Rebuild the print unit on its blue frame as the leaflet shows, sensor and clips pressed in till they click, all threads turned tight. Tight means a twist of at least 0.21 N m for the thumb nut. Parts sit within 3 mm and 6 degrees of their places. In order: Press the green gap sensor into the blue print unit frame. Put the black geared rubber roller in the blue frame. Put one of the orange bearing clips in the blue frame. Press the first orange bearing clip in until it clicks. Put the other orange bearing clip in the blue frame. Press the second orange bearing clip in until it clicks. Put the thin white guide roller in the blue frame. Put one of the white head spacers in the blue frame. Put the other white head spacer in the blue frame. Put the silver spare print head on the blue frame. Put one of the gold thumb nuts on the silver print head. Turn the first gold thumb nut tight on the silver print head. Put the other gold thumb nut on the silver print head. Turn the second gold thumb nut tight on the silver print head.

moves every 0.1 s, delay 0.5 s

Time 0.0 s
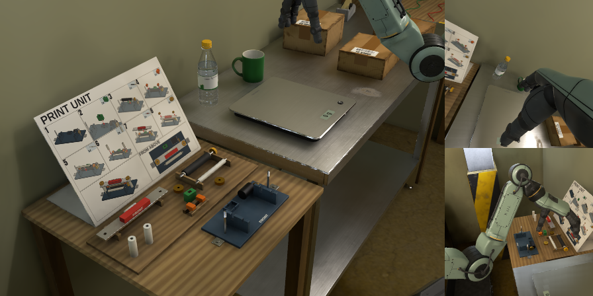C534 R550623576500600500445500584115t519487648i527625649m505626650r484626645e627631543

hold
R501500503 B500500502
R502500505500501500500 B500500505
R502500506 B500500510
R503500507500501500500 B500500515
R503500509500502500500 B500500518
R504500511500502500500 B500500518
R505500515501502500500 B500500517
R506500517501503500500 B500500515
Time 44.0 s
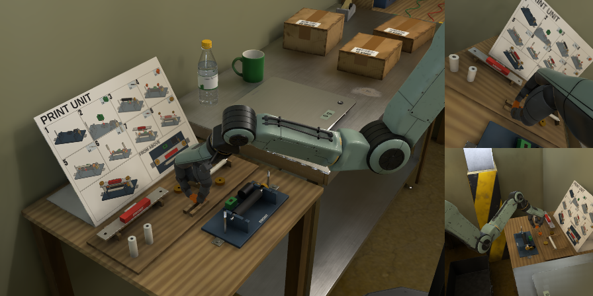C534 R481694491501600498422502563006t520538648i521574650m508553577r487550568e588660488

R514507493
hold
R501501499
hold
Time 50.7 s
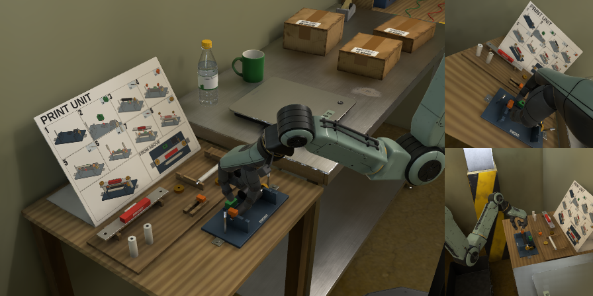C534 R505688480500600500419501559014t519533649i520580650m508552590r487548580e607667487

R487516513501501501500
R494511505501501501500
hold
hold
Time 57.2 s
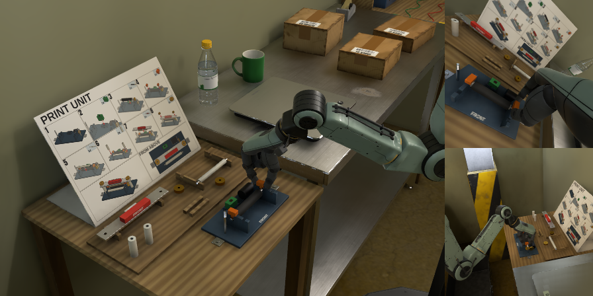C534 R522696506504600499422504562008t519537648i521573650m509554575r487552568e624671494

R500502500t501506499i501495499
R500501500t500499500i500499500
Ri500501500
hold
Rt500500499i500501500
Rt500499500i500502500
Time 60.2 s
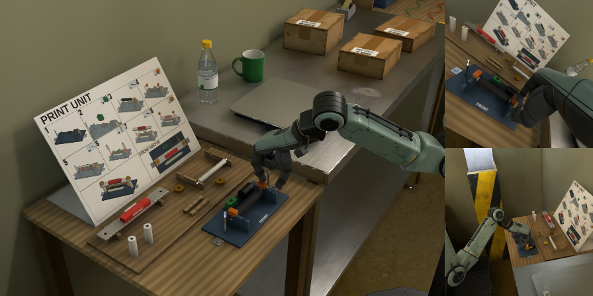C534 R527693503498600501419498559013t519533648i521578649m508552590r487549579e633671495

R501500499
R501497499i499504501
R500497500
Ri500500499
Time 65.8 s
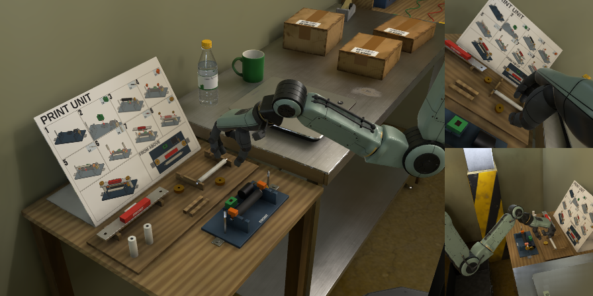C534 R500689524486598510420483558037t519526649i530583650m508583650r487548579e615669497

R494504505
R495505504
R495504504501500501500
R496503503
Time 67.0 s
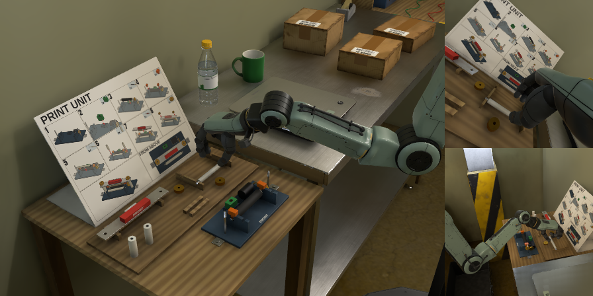C534 R491694531480597515421474556035t520529649i530583650m508583650r487548580e611669498

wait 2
R501507500500501501500t500504499i500499500m500499500
R502515500t500506499i500496500m500496500
R501518499
R500516499499500501500i500496500m500496500
R500513500i501500500m500499500
R500510500t500507499i500497500m500497499r500500497
R500505500t500500501i500499500m500499500r499500500
R500501500t500504499i499497499m500497499r500500499
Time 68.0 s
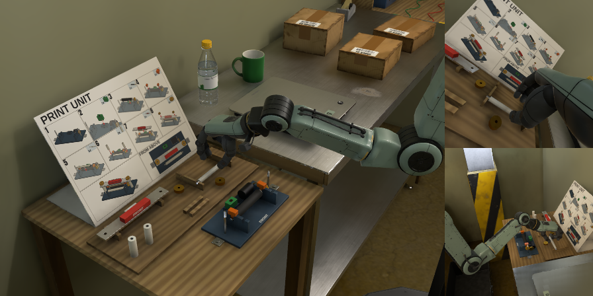C534 R491697531479597516422474557031t520532648i530582650m508582650r487548580e613669498

Rt500497501i500500501m500501501r500500502
Rt500501501i500498501m500498501
Rt500502501i500497501m500497501r500500501
Rt500505500i500494500m500495500
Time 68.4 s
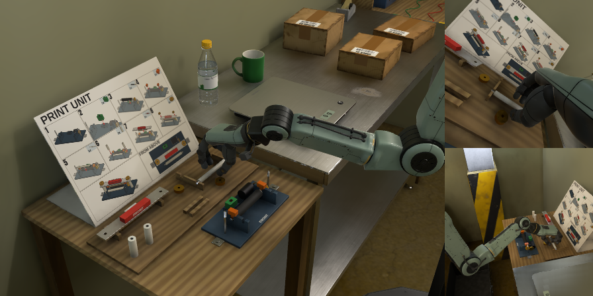C534 R491703531478597515422474557023t520536648i531579650m508578649r487548579e614669498

Rt500506500i500493500m500494500
Rt500505500i500494500m500495500
Rt500502499i500498499m500500499
Rt501508497i499496498m500497498r500500498
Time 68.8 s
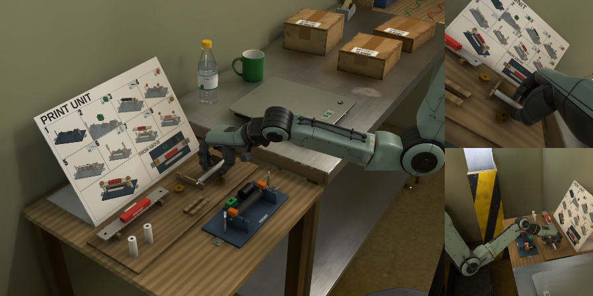C534 R491704531478596515422474557020t520537649i530576650m508576650r487548580e614669498

Rt501515495i499493497m500495497r500500496
Rt502518494i499491497m500493497
Rt502518494i498490497m500492497r500500496
Rr500500497
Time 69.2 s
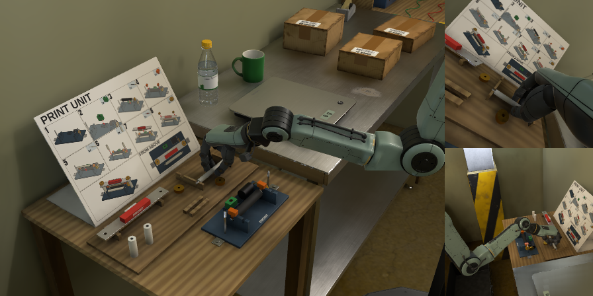C534 R491704531478596515422474557010t520541649i531570651m508571651r487548580e614669498

Rr500500497
Rr500501497
R501493499
R502481498r500501497
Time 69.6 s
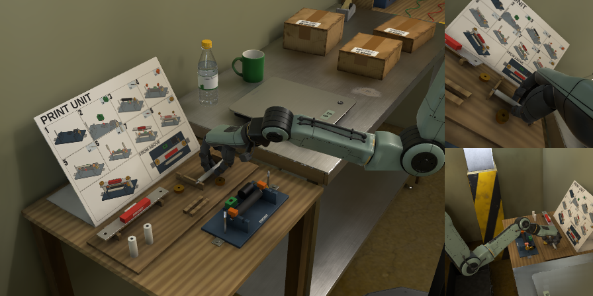C534 R491704531478596515422474557008t520543648i531570650m508570649r487548576e614669498

R507474490501500499500
R517473476t502518494r500501497
R525479465502500499500
R529489459502500498500
R531497456502500498500i499490496r500502499
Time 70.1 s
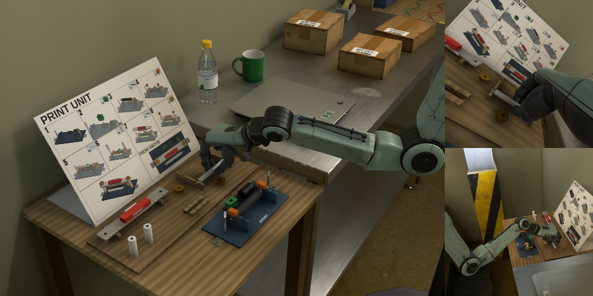C534 R491703531478596515422474557008t520543648i530570650m509570649r487549572e614669498

R531500456
R531502456501500498500
R531504457501500498500
R527509463501500498500
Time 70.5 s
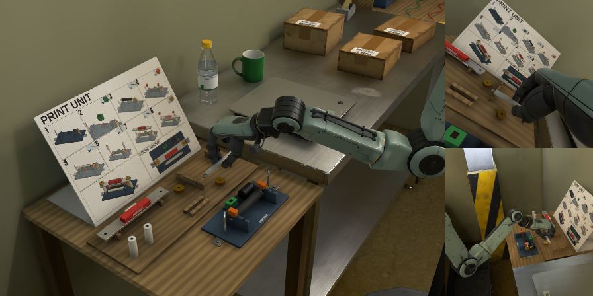C534 R498692522479596517422473557008t520543648i530570650m509570649r487550568e619670495

R519514473
R510512485
R504507495
hold
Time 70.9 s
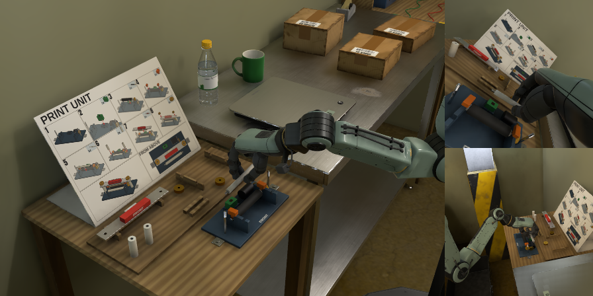C534 R512691502480596519422473556008t520543648i531569650m509570649r486552567e630671494

hold
hold
hold
R500502500499500499500
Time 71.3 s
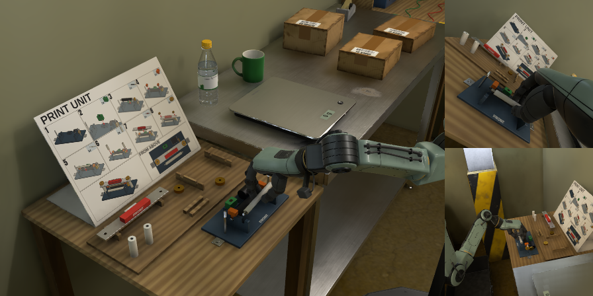C534 R521695490481596521422473556008t520543648i531569650m509570649r486552567e635671495

R500504500499501499500
R500504500
R500504500
R500503499
R499502498
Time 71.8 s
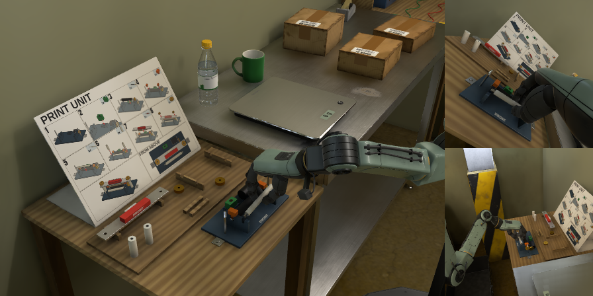C534 R521696490482596520421473556008t520543648i531569650m509570649r486552567e635671495

R498502497
R498502498
R499502499499500501500
R500502500498500502500
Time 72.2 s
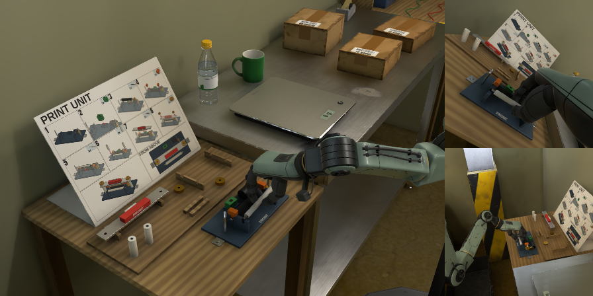C534 R521697490483597520422475557008t520543648i531569650m509570649r486552567e635671495

R501503500497500502500
R501504500497500502500
R501505501497500502500
R501505501498500502500
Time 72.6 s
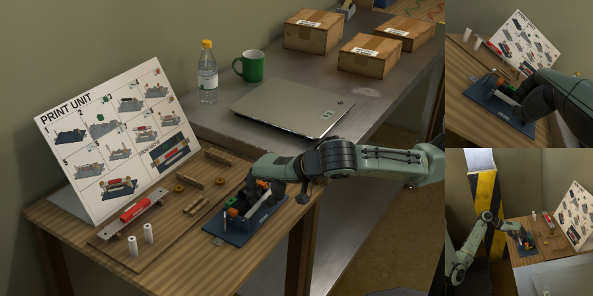C534 R520698489483597520422475557008t520543648i531569650m509570649r486552567e634671495

R501503501499500501500
hold
hold
hold
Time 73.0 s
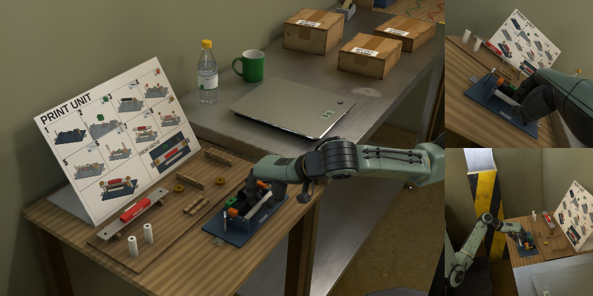C534 R520700489480597516423475558008t520543648i531569650m509570649r486552567e636671495

hold
Rt501509497i499495498m499496498
R500501501t499500500i500499500m500499500
Rt500499500i500501500m500501500
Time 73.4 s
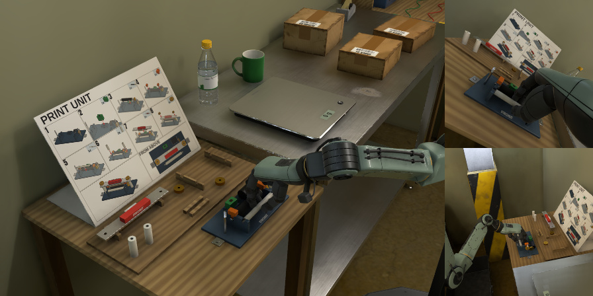C534 R521701489479597514423475559008t520543648i531569650m509570649r486552567e638671496

R500500500
Rt500499500i500501500m500501500
R500499500i500501500m500501500
R500490500t500495500i500505500m500505500r500500501
R497478500500500499500r500498505
R488469496499500498500t500497500m500503500r500499506
R476466492498500497500i500501500r500499506
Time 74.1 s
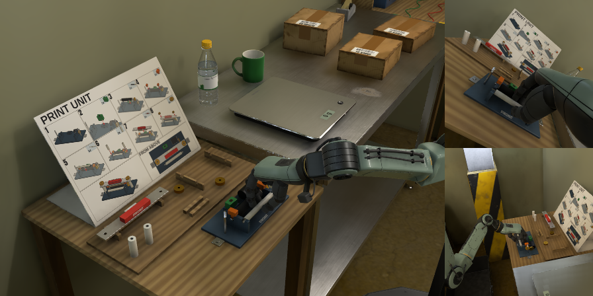C534 R521701489479597514423475559011t520541649i531571650m509572650r486552567e638671496

R463473488498500496500t500497500i500503500m500503500r500499506
R454485484497499495500t500496500i500504500m500504500r500498505
R450494483497499495500t500496500r500498504
R449498483497500495500
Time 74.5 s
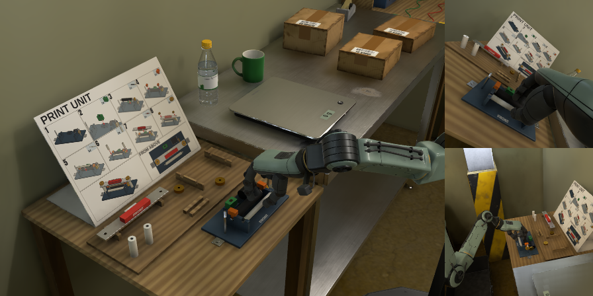C534 R520696489479597514423475559019t520537649i531575650m509576650r487552569e636671495

R450499483496500495500
R450499483496499496500r500500501
R449500483497499496500
R450500483497499496500
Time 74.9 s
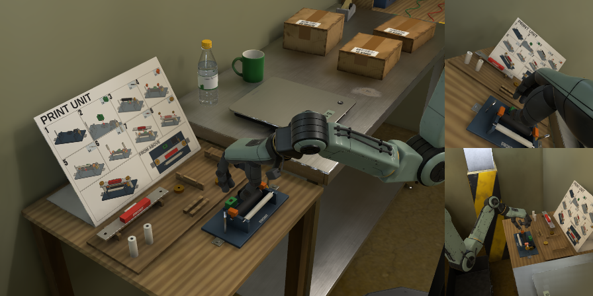C534 R502685483486599510421483559027t519534649i531579650m509579650r487549578e615669488

R454501484497500497500
R458502485497500498500
R465505487
R473508490499500500500
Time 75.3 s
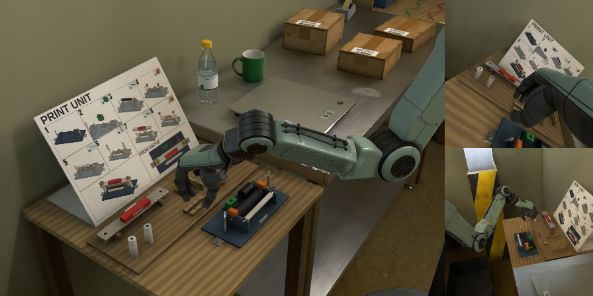C534 R480685475494600505420493559029t519532649i531580650m509580650r487548580e591661482

R484508494499499500500
R494504498
hold
R501500500
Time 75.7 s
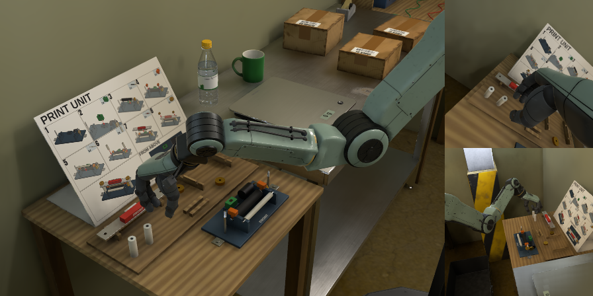C534 R460685468501600501419500559029t519532649i531580650m509580650r487548580e570646477

hold
hold
hold
hold
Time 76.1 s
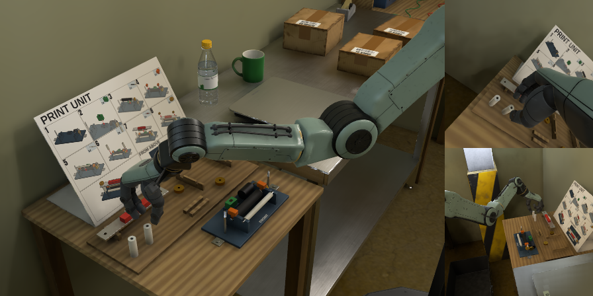C534 R454688466501600500419501558029t519532649i531580650m509580650r487548580e563639475

R500508500500501501500
R499515500
R500517499
R499515500
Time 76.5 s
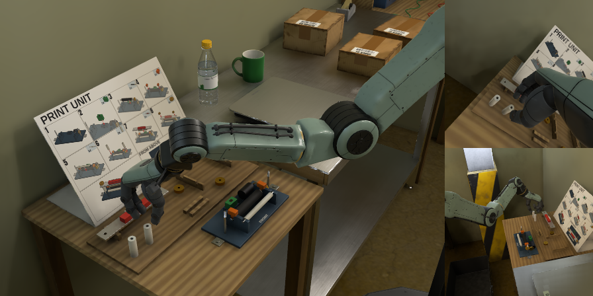C534 R454688466501600500419501558029t519532649i531580650m509580650r487548580e564640475

R500513500
R500509500
R501505500
hold
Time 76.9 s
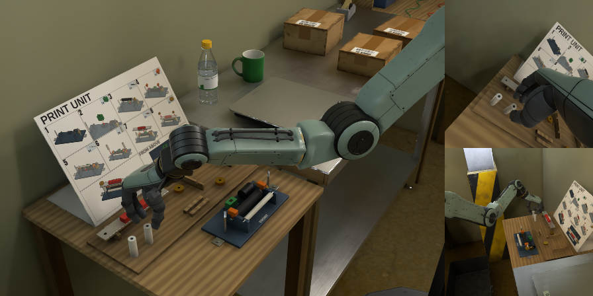C534 R454692466500600500419500559029t519532649i531580650m509580650r487548580e564640475

R500500500
Rt500502500i500497500m500498500
Rt500505500i500494500m500495500
Rt500505500
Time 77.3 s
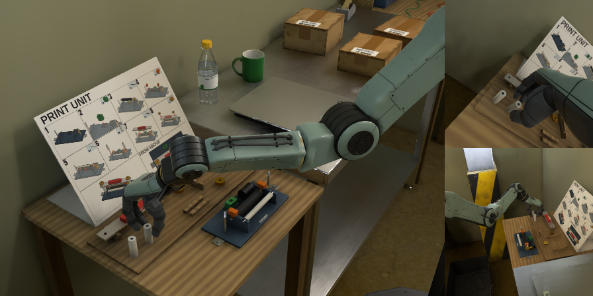C534 R454697466500600500419500559029t519532649i531580650m509580650r487548580e564640475

Rt500505500i499494500m500495500
Rt500504500i499494500m500495500
Rt500504500i500494500m500495500
Rt500504500m500495500
Rt500501500m500499500
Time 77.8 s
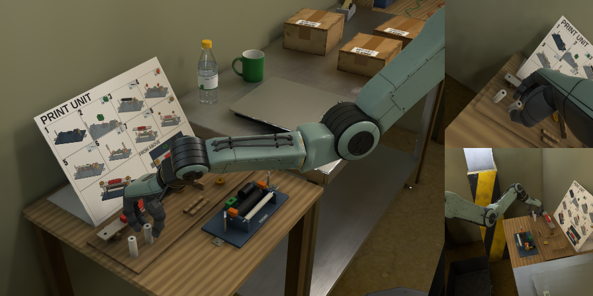C534 R454697466500600500419500559025t519534649i531577650m509578650r487548580e564641475

Rt500506498i499497498m499498498r500500498
Rt501512496i499494498m499495497r500500496
Rt501515495i498494498m499493497
Ri499494498r500500496
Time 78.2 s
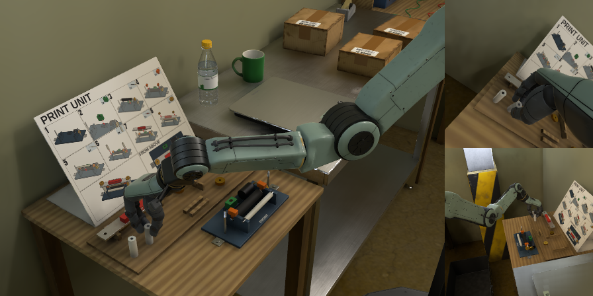C534 R454697466500600500419500559012t520539649i531570650m509572650r487548580e564641475

Ri499494498m500492497r500500497
Rr500500497
Rr500501497
R500498500r500501497
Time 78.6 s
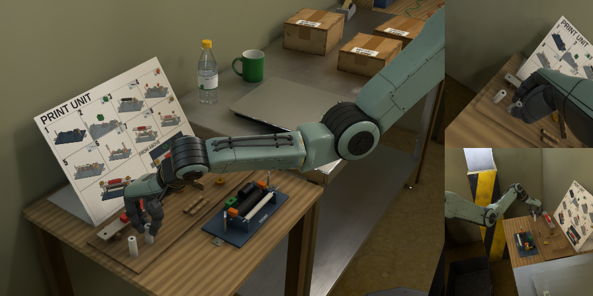C534 R454697466500600500419500559009t520541649i531568650m508571650r487548579e564641475

R500489500
R501478501r500501497
R506466504
R512460508
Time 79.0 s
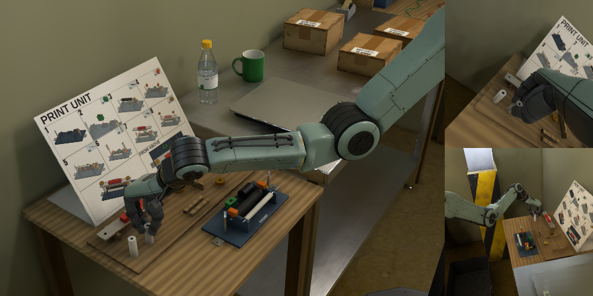C534 R454697466500600500419500559007t520543648i531566650m508571650r487548574e564641475

R522466513r500502498
R531475519
R537487523
R541495526
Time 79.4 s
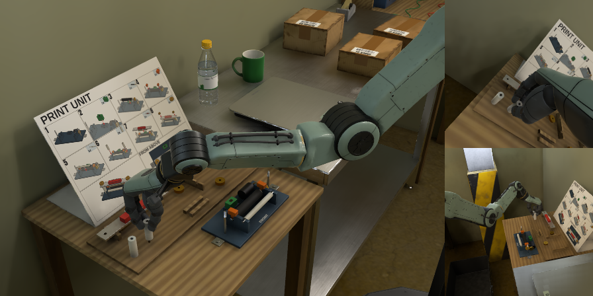C534 R454692466500600500419500559007t520543648i531566650m508571650r487550570e564641475

R543500527
R543501528
R543501528
R543501527
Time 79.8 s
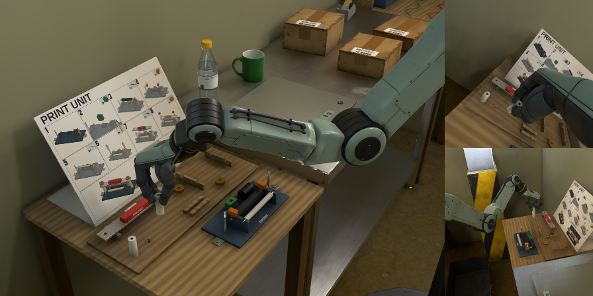C534 R463677471499600500419499559007t520543648i531566650m508571650r487552567e570647478

R543501527
R544501527
R544501528
R543501528
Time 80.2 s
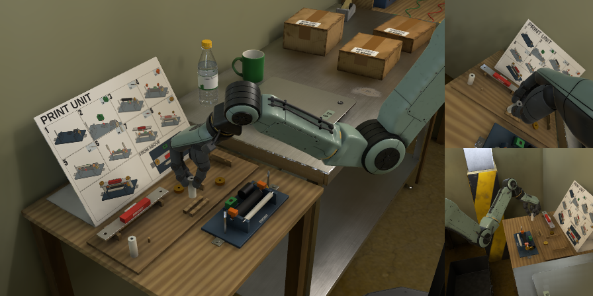C534 R482676483499600500419499559007t520543648i531566650m508571650r487552567e585658485

R543503527
R542504526
R533506521
R522508513
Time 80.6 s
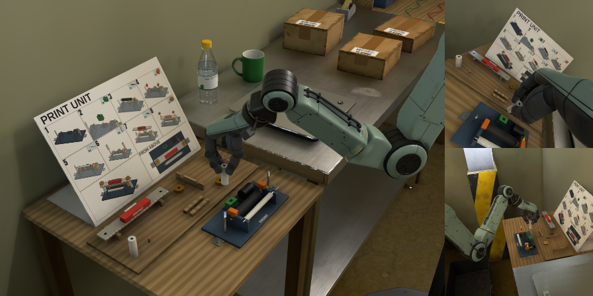C534 R501676495499600500419499559007t520543648i531566650m508571650r487552567e601665490

R511507507
R504504504
hold
R501500500t499512496m499491496
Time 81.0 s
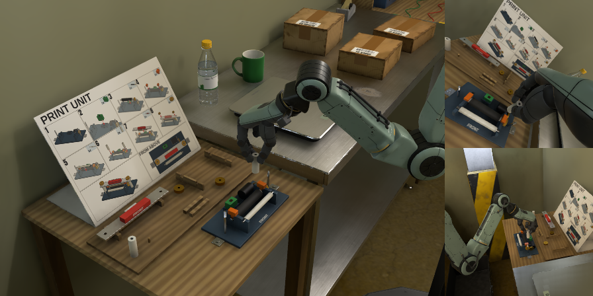C534 R520677507499600500419499559007t520543648i531566650m508571650r487552567e618670494

hold
hold
hold
hold
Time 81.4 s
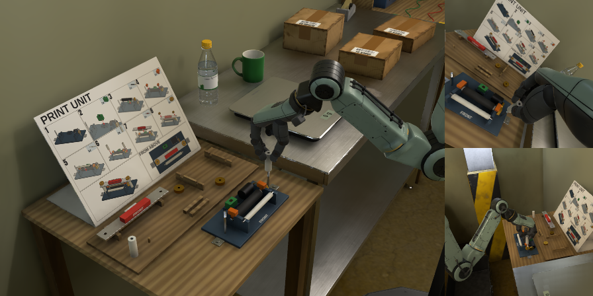C534 R526679511499600500419500559007t520543648i531566650m508571650r487552567e625671495

hold
R501503501501500501500
R501505501502500502500
R501503500502500501500
hold
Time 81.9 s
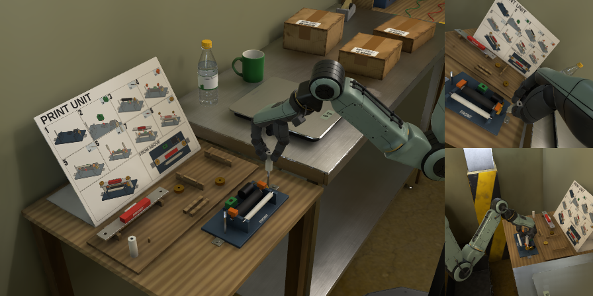C534 R527679511500600500419500559007t520543648i531566649m508571650r487552567e625671495

hold
R499501500
R499503499
R500504499
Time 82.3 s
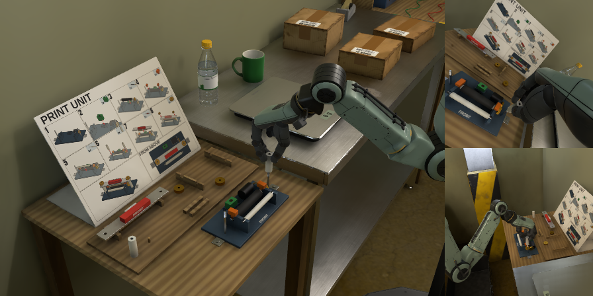C534 R527681512498600502419498559007t520543648i531566649m508571650r487552567e627671495

R500505500
hold
R500501500
hold
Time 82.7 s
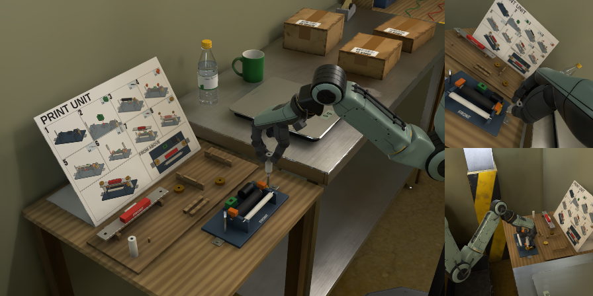C534 R527681512498600502419497559007t520543648i531566649m508571650r487552567e627671495

hold
hold
R500510500
R500520500
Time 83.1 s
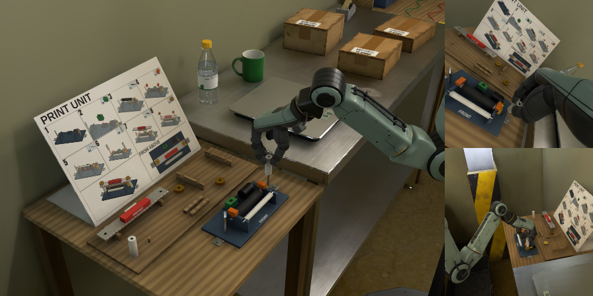C534 R527683511498600502419497559007t520543648i531566649m508571650r487552567e628671495

R501524500
R501523500
R501523500
R500520500
R500513500
hold
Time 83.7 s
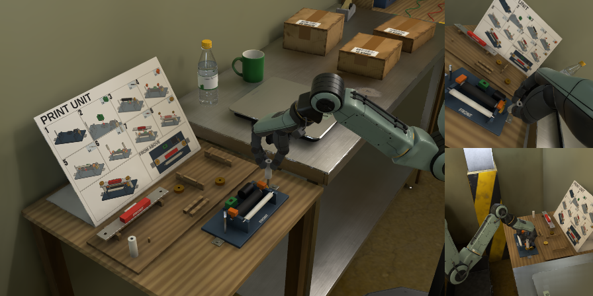C534 R527687511499600502419498559007t520543648i531566649m508571650r487552567e630671495

hold
hold
Rt499506498i499498499m500496498
R501500500t500499500i500501500m500500501
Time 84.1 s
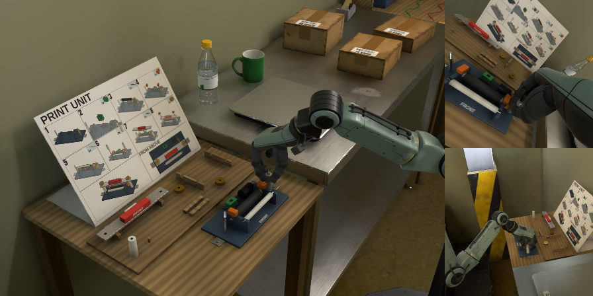C534 R527697511499600502419497559007t520543648i531566649m508571650r487552567e635671495

Rm500501500
Ri500501500
Rt500499500i500501500m500501499
R500498500t500498500i500502500m500501500
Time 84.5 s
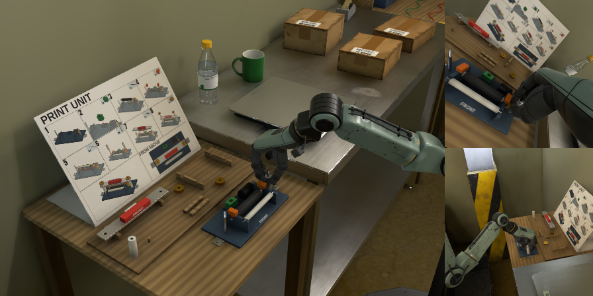C534 R527698512498600502419497559007t520543648i531566650m508571650r487552567e636671495

R499489499t500495500i500506500m500505500r500499501
R496478498500499500500t500495500i500509500r500498506
R486472490500498500500t500497500i500507500m500503500r500496508
R473472481500498500500r500497508
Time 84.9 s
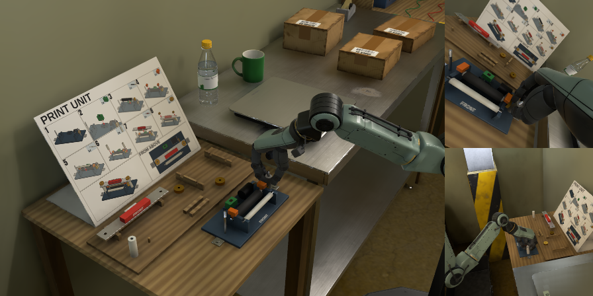C534 R527698512498600502419497559010t520541648i531568650m508572650r487552567e636671495

R463481475499497499500t500496500i500504500m501503500r500499506
R458492472499496499500r500500504
R456497470500496500500
R456498470500496500500m500501500r500500502
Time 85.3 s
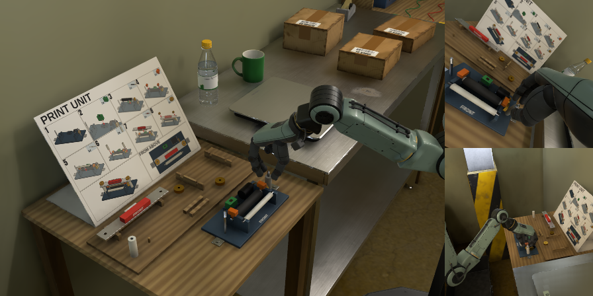C534 R526691511498600502419497558021t519536648i531575650m508577650r487550571e633671495

R457499470499495500500
R456500470499495500500
R456500470499495501500
R456500470499495501500
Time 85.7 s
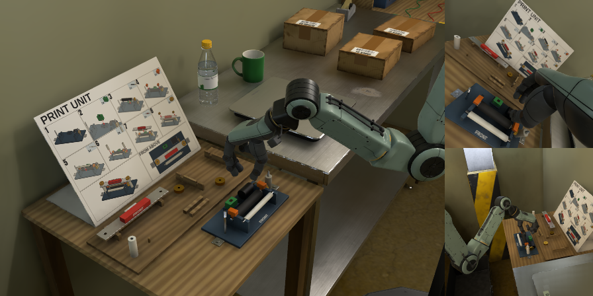C534 R509685499499600502416498554028t519533648i531580650m508580650r487548578e615669493

R457500470499495501500
R456499471499496501500
R456500470499496501500
R457500470499496501500
